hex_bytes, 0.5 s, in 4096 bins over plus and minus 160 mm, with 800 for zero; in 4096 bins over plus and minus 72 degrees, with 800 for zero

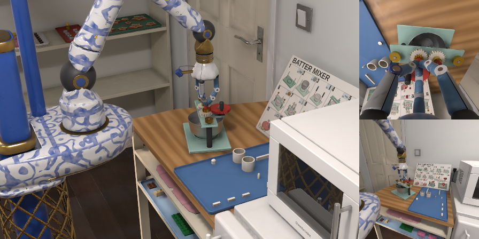R 59 790 1691, 1 100 1, 34 -1 94, 0, tips 0 -7 147, 6 4 148, -7 4 147. Base. Camera 1753, -2 45 89, 100 4 0

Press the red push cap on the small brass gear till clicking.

8037F787B800800800FFF80081D7EA7D57EE7E28277EA7EB800800800
